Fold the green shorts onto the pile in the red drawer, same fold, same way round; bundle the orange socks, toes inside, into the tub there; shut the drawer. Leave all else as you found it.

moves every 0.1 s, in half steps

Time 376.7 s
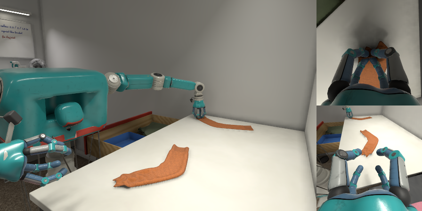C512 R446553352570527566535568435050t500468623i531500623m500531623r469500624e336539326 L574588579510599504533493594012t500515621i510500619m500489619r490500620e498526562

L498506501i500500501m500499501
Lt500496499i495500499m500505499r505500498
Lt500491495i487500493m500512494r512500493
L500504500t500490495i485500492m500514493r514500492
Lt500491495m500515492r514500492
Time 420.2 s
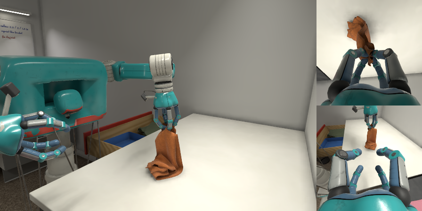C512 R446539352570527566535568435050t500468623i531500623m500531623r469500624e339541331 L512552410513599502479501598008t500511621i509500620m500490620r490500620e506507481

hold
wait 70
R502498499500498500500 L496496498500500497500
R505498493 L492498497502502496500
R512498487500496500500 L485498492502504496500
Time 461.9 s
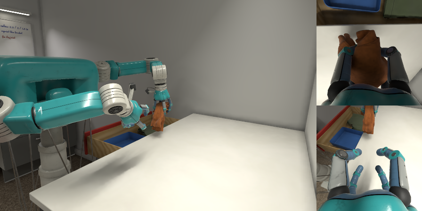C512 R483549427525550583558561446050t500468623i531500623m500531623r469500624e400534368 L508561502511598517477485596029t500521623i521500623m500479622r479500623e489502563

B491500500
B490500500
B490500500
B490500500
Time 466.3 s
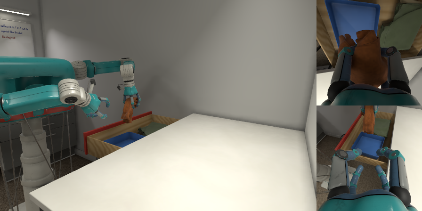C512 R439549460525550583558561446050t500468623i531500623m500531623r469500624e355534401 L464561534512598517477486596029t500521623i521500623m500479622r479500623e444502596

hold
hold
hold
hold
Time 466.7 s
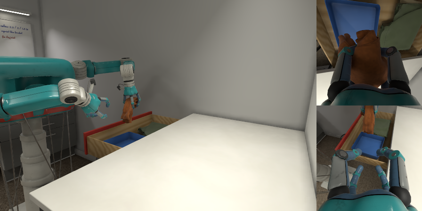C512 R439549459525550583558561446050t500468623i531500623m500531623r469500624e355534401 L464561534511598517477486596029t500521623i521500623m500479622r479500623e445502596

hold
hold
hold
hold
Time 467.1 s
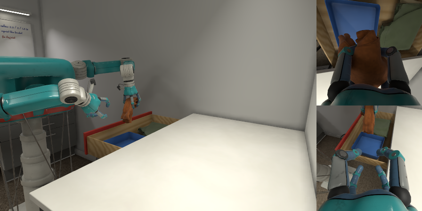C512 R439549459525550583558561446050t500468623i531500623m500531623r469500624e355534401 L464561534511598517477486596029t500521623i521500623m500479622r479500623e445502596

hold
hold
hold
hold
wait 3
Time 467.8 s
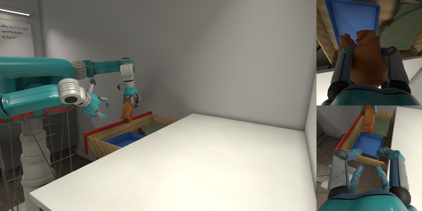C512 R439549459525550583558561446050t500468623i531500623m500531623r469500624e355534401 L464561534511598517477486596029t500521623i521500623m500479622r479500623e445502596

hold
hold
hold
hold
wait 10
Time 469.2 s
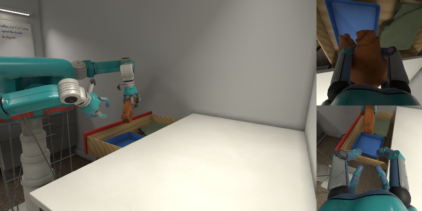C512 R439549459525550583558561446050t500468623i531500623m500531623r469500624e355534401 L464561534511598517477486596029t500521623i521500623m500479622r479500623e445502596

hold
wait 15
L500500503
L501504504
L504508507
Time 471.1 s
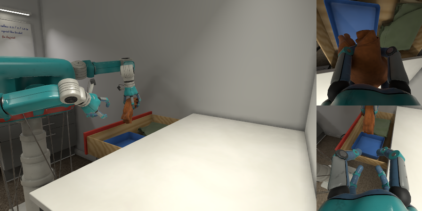C512 R439549459525550583558561446050t500468623i531500623m500531623r469500624e355534401 L464562535511598517477486596029t500521623i521500623m500479622r479500623e444502596

L505510512
L507516515
L510522515
L511528516502500499500
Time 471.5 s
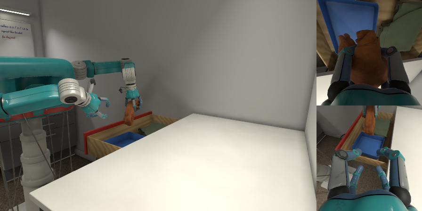C512 R439549459525550583558561446050t500468623i531500623m500531623r469500624e355534401 L467566538512598518477485596029t500521623i521500623m500479622r479500623e444503597

L511530519
L511532519
L510532518
L509532516502498499500
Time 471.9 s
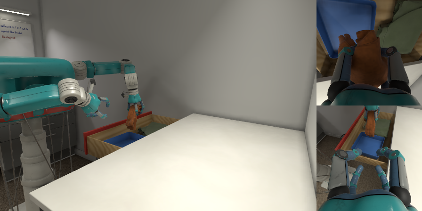C512 R439549459525550583558561446050t500468623i531500623m500531623r469500624e355534401 L469574542512598518477485596029t500521623i521500623m500479622r479500623e443505599

L507532515
L508534512
L508534512
L506536513
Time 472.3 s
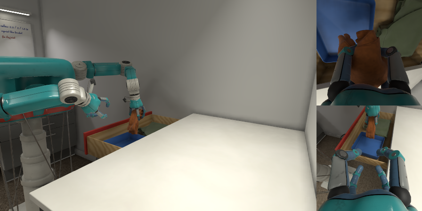C512 R439549459525550583558561446050t500468623i531500623m500531623r469500624e355534401 L471582544512597519476484596029t500521623i521500623m500479622r479500623e443508599

L506536510
L505536509502500499500
L505536509
L505538509
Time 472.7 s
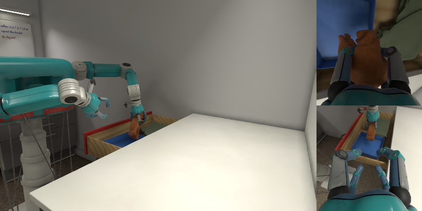C512 R439549459525550583558561446050t500468623i531500623m500531623r469500624e355534401 L473591546512597520476484596029t500521623i521500623m500479622r479500623e443512599

L504538507
L501538504500500497500
L498536501
L492536494
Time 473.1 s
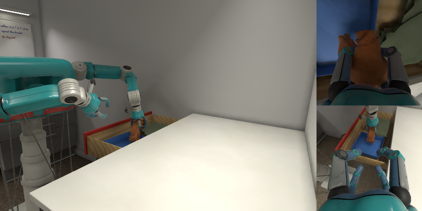C512 R439549459525550583558561446050t500468623i531500623m500531623r469500624e355534401 L473600547514597520476483596029t500521623i521500623m500479622r479500623e444516598

L490534488500500500500
L487530482
L486522478
L483516477
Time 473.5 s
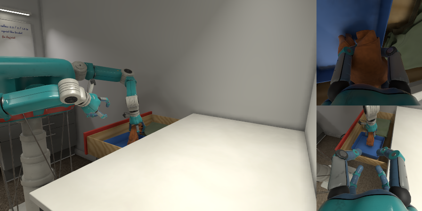C512 R439549459525550583558561446050t500468623i531500623m500531623r469500624e355534401 L471606542513597520476483596029t500521623i521500623m500479622r479500623e445522595

L483512477e509512479
L485506479
L487502479
L488500486
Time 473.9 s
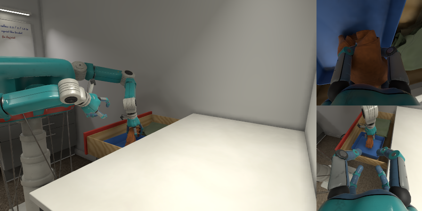C512 R439549459525550583558561446050t500468623i531500623m500531623r469500624e355534401 L468608538513597520476483596029t500521623i521500623m500479622r479500623e446524591

L492498491
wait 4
L498498501
hold
hold
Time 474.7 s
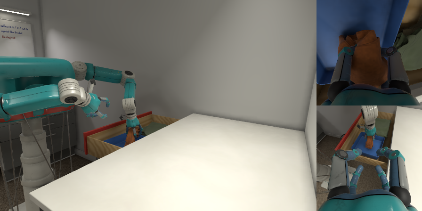C512 R439549459525550583558561446050t500468623i531500623m500531623r469500624e355534401 L467608537514597520476483596029t500521623i521500623m500479622r479500623e447525590

hold
L496500498
L496502495
L493506492
L490508488
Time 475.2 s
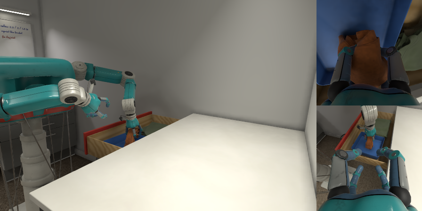C512 R439549459525550583558561446050t500468623i531500623m500531623r469500624e355534401 L467609536514597520476483596029t500521623i521500623m500479622r479500623e447526589

L488508486501500502500
L490506485
L489506484
L489506484
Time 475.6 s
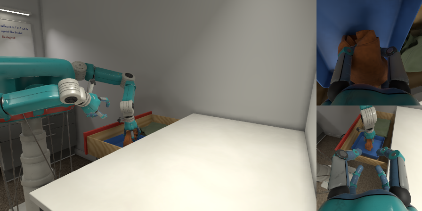C512 R439549459525550583558561446050t500468623i531500623m500531623r469500624e355534401 L464612533513597521476483596029t500521623i521500623m500479622r479500623e447529586

L490504485
L489502484
L490500488
L492498491
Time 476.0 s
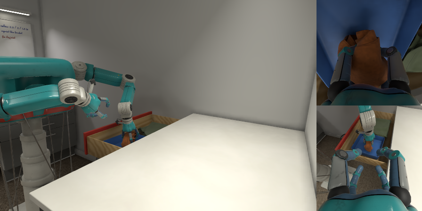C512 R439549459525550583558561446050t500468623i531500623m500531623r469500624e355534401 L462613530513597521476483596029t500521623i521500623m500479622r479500623e448531584

hold
hold
hold
hold
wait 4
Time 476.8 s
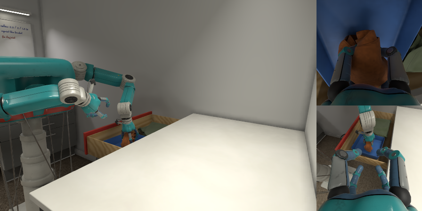C512 R439549459525550583558561446050t500468623i531500623m500531623r469500624e355534401 L462613529513597521476483596029t500521623i521500623m500479622r479500623e448531583

hold
hold
hold
hold
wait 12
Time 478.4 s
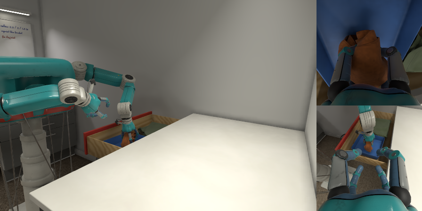C512 R439549459525550583558561446050t500468623i531500623m500531623r469500624e355534401 L462613529513597521476483596029t500521623i521500623m500479622r479500623e448531583

hold
hold
hold
hold
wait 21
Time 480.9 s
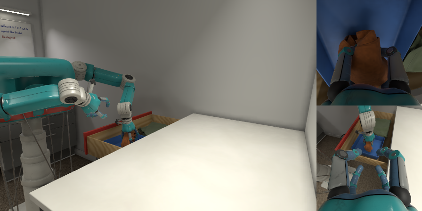C512 R439549459525550583558561446050t500468623i531500623m500531623r469500624e355534401 L462613529513597521476483596029t500521623i521500623m500479622r479500623e448531583

L496500498498500501500
L495502494
L492504488496500501500
L491506487494500502500
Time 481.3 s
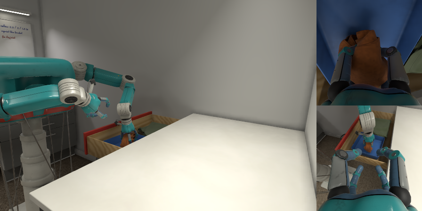C512 R439549459525550583558561446050t500468623i531500623m500531623r469500624e355534401 L461614527512598519476485596029t500521623i521500623m500479622r479500623e448532583

L491510487494500502500
L492510488494498502500
L492510488493498504500
L494508490493500504500
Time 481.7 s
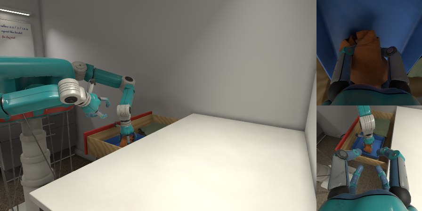C512 R439549459525550583558561446050t500468623i531500623m500531623r469500624e355534401 L459617524509599514476488596029t500521623i521500623m500479622r479500623e448534582

L496508493494500502500
L496510495494500502500
L496508495495500504500
L497504497497500503500
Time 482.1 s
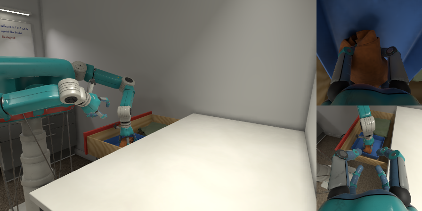C512 R439549459525550583558561446050t500468623i531500623m500531623r469500624e355534401 L459619523507599511476491597029t500521623i521500623m500479622r479500623e447536582

L499500498
hold
hold
L498498501498500501500
L498498501495502504500t500501500i501500500m500499501r499500500
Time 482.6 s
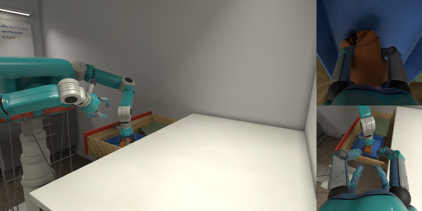C512 R439549459525550583558561446050t500468623i531500623m500531623r469500624e355534401 L458620523506599509477492597029t500521623i521500623m500479622r479500623e447536582

L500500503491502505500t500502500i502500501m500498501r498500500
L500500503493502504500t500511500i511500501m500489501r489500500
Lt500512500i512500500m500488500r488500500
Lt500510500i512500500
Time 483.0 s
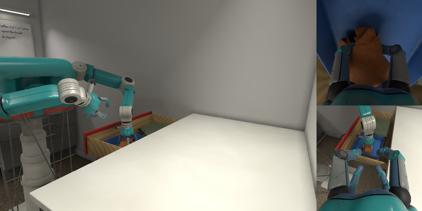C512 R439549459525550583558561446050t500468623i531500623m500531623r469500624e355534401 L458620523504600506478495597048t500531623i530500623m500469623r470500623e446535584

Li506500500
Li502500500m500498500
Lt500503500i503500500m500496500r496500500
Lt500505500i504500500m500495500r495500500
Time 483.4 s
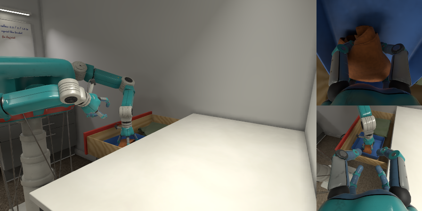C512 R439549459525550583558561446050t500468623i531500623m500531623r469500624e355534401 L458620523504600506478495597057t500535623i535500624m500465623r465500623e446535584

hold
hold
Lt500503500i504500500m500496500r496500500
Lt500505500i506500500m500495500r495500500
Lm500495500r495500500
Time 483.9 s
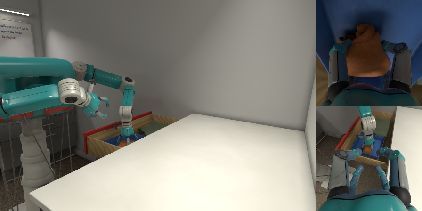C512 R439549459525550583558561446050t500468623i531500623m500531623r469500624e355534401 L458620523504600506478495597069t500542623i541500624m500459623r459500623e446535584

hold
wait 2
Lt500504500i504500500m500496500r496500500
Lt500505500i505500500m500495500r495500500
hold
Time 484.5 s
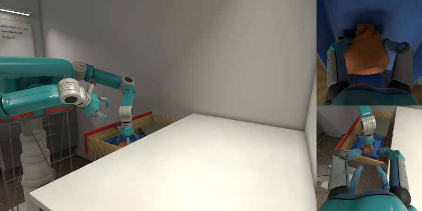C512 R439549459525550583558561446050t500468623i531500623m500531623r469500624e355534401 L458620523504600506478495597080t500547623i546500624m500454623r454500623e446535584

hold
Lt500504500i504500500m500496500r496500500
Lt500505500i505500500m500495500r495500500
Lr495500500
Lm500497500
Lt500503500i504500500m500496500r496500500
Lt500505500i506500500m500494500r495500500
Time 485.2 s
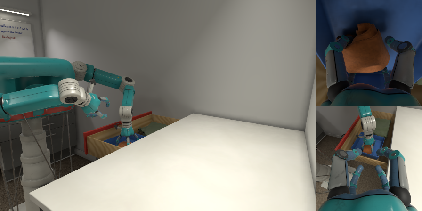C512 R439549459525550583558561446050t500468623i531500623m500531623r469500624e355534401 L458620523504600506478495597092t500553623i553500624m500447623r447500623e446535584

Lm500495500
hold
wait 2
Lt500503500i503500500m500497500r496500500
Lt500505500i505500500m500495500r495500500
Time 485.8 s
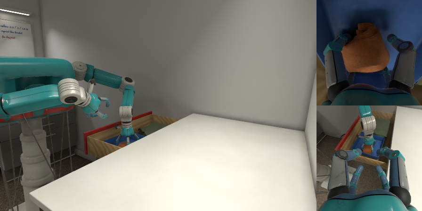C512 R439549459525550583558561446050t500468623i531500623m500531623r469500624e355534401 L458620523504600506478495597104t500559623i559500624m500442623r442500623e446535584

Lr495500500
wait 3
Lt500504500i504500500m500496500r496500500
Lt500505500i505500500m500495500r495500500
hold
hold
Lt500503500i503500500m500497500r497500500
Lt500505500i505500500m500495500r495500500
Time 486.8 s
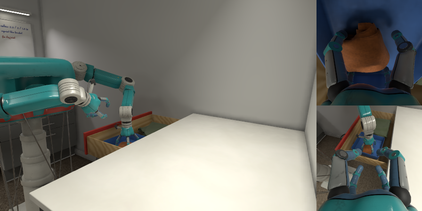C512 R439549459525550583558561446050t500468623i531500623m500531623r469500624e355534401 L458620523504600506478495597123t500569623i569500624m500432623r431500623e446535584

Lt500504500
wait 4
L498496501t500501500i501500500m500499500r499500500
L498490501
L498480501
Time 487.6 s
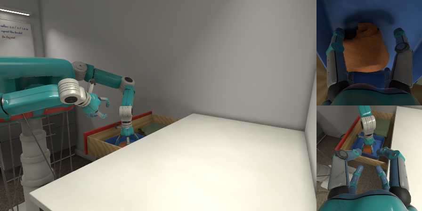C512 R439549459525550583558561446050t500468623i531500623m500531623r469500624e355534401 L458619523504600506478495597126t500573623i573500623m500427623r427500623e446535584

L497468500498498501500
L496458501
L494450505
L492444507
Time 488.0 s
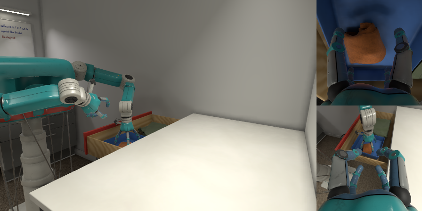C512 R439549459525550583558561446050t500468623i531500623m500531623r469500624e355534401 L458611523503600505477496597126t500573623i573500623m500427623r427500623e447531587

L488444508497500497500
L484446509495500494500
L481446511495500494500
L478446514495500494500
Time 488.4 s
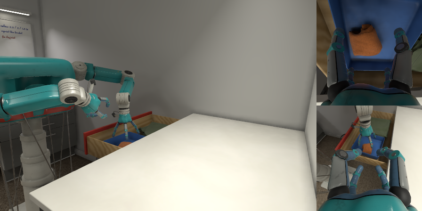C512 R439549459525550583558561446050t500468623i531500623m500531623r469500624e355534401 L455600525507600502477500597126t500573623i573500623m500427623r427500623e446523592

L475450516493500492500e489462528
L473456518493500492500e488462529
L471458522492500494500e483458536
L471462528489502493500
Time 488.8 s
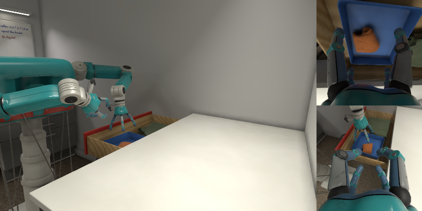C512 R439550459525550583558561446050t500468623i531500623m500531623r469500624e355535401 L449590529512599497477506597126t500573623i573500623m500427623r427500623e443515599

L471466530489502493500
L471472530491500492500
L477480522493500495500
L486488515496500498500
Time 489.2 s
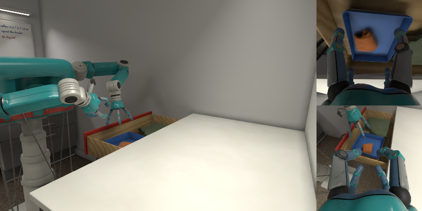C512 R439549459525550583558561446050t500468623i531500623m500531623r469500624e355535401 L444585534517598490478514597126t500573623i573500623m500427623r427500623e437506607

L494494508
hold
hold
hold
L502496506499500498500t500499500i499500500m500501500r501500500
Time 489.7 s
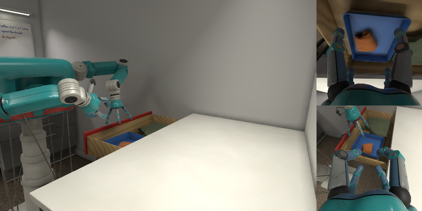C512 R439549459525550583558561446050t500468623i531500623m500531623r469500624e355535401 L443584535517598489478515596126t500573623i573500623m500427623r427500623e436505608

L505496512i498500500r502500500
L507496520499500498500t500495501i492500502m500507502r508500502
L511496528499500498500t500498500i498500500m500502500r502500500
L514494538499500498500t500495501i494500502m500507502r506500502
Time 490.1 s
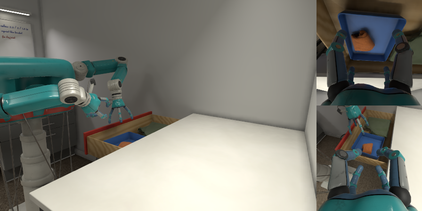C512 R439549459525550583558561446050t500468623i531500623m500531623r469500624e355535401 L445584540518598488478516596124t500569624i568500624m500431624r432500624e433501611

L515492545497500497500t500499499i500500499m500500499r500500499
L516492555498500494500t500498501i497500501m500503501r503500501
L518490564498500494500t500493502i489500502m500511502r511500502
L516490571496500495500t500498500i500500499m500500499r500500499
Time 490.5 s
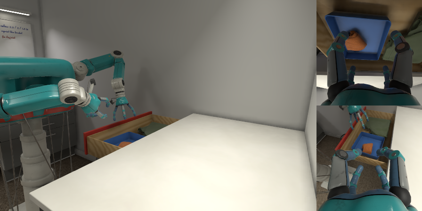C512 R439549459525550583558561446050t500468623i531500623m500531623r469500624e355535401 L450582553522597486479519596113t500564625i562500626m500438626r438500626e424490616

L513492573496500495500t500497500i496500501m500504501r504500501
L511492575498500494500t500502498i505500497m500496497r495500497
L510492573498500494500t500498499i501500498m500500498r500500498
L506494574495500494500t500497499
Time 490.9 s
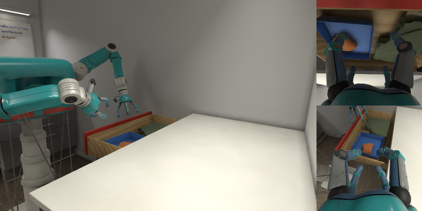C512 R439549459525550583558561446050t500468623i531500623m500531623r469500624e355535401 L452581568526595483480522595113t500563624i564500624m500437624r437500624e413477618

L501494575493500492500t500495499i498500499m500503499r503500499
L500494579491500487500t500496500i497500500m500504500r504500500
L495494583490500482500t500497500i496500500m500505500r505500500
L489494589490500482500t500498500i496500500m500505500r505500500
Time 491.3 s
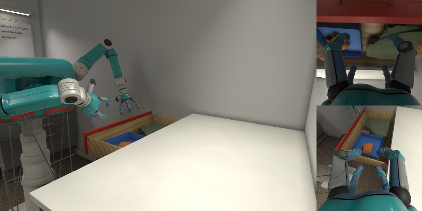C512 R439549459525550583558561446050t500468623i531500623m500531623r469500624e355535401 L452580586536591477483531594104t500559623i560500623m500441623r441500623e404470618

L483494588489500484500t500494500i492500500m500505500r505500500
L478496582489500484500t500493500i496500500m500505500r505500500
L473498573490500482500t500495500i493500500m500505500r505500500
L467500557490500482500t500494500i496500500m500505500r505500500
